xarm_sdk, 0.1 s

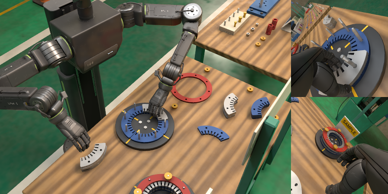R 454 -358 237, 0 0 -100, 96 29 0, 54, tips 13 6 105, 18 72 105, 3 73 106, -11 73 102, -23 74 92. L 418 65 39, 1 0 -100, -12 99 0, 41, tips 13 -13 105, 17 -66 105, 4 -66 106, -11 -68 101, -23 -61 92. Base. Camera 1113 -652 1172, -50 47 -72, 69 72 -1
right.set_servo_cartesian([453.7, -357.8, 237.1, 179.9, 0.0, 107.1])
right.set_gripper_position(567)
right.move_thumb(12.7, 6.0, 104.5)
right.move_index(17.9, 72.2, 105.5)
right.move_middle(3.1, 72.6, 105.5)
right.move_ring(-10.6, 73.2, 102.5)
right.move_little(-23.3, 74.4, 91.8)
left.set_servo_cartesian([417.8, 64.9, 39.5, -179.7, 0.5, -173.1])
left.set_gripper_position(428)
left.move_thumb(12.7, -12.8, 104.5)
left.move_index(17.5, -66.0, 105.1)
left.move_middle(3.6, -66.1, 105.8)
left.move_ring(-10.8, -67.6, 101.4)
left.move_little(-23.3, -61.4, 91.7)
base.move(0.0, 0.0, 0.0)

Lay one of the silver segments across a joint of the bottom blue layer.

right.set_servo_cartesian([448.7, -347.9, 227.3, 180.0, -0.1, 106.1])
right.set_gripper_position(570)
right.move_thumb(12.7, 6.0, 104.6)
right.move_index(17.9, 72.8, 105.4)
right.move_middle(3.1, 72.7, 105.5)
right.move_ring(-10.6, 73.4, 102.5)
right.move_little(-23.2, 74.4, 91.8)
left.set_servo_cartesian([418.1, 65.0, 39.0, -179.9, 0.3, -173.1])
left.set_gripper_position(274)
left.move_thumb(12.2, -19.8, 103.5)
left.move_index(17.5, -62.0, 105.1)
left.move_middle(3.6, -63.6, 105.8)
left.move_ring(-10.8, -66.6, 101.4)
left.move_little(-23.3, -61.7, 91.6)
base.move(0.0, 0.1, 0.0)
